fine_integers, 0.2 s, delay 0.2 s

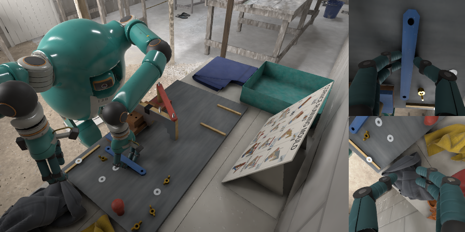R 421 -390 198, -1 0 -100, 82 -58 0, 34, tips 0 -27 145, 12 25 146, -12 24 146. L 442 -193 29, 1 1 -100, 3 -100 -1, 21, tips 0 21 145, 12 -17 146, -12 -17 146. Base. Camera 871 -473 686, -45 59 -67, 81 59 -2
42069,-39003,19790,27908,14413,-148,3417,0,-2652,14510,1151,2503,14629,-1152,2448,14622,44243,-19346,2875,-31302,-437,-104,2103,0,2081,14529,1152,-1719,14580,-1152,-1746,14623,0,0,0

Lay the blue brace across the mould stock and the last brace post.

42079,-38995,19807,27907,14413,-146,3424,0,-2663,14507,1152,2512,14623,-1151,2456,14616,44243,-19212,3627,-31223,-426,-83,363,0,164,13773,1152,-372,14115,-1152,-303,14150,-1,2,0
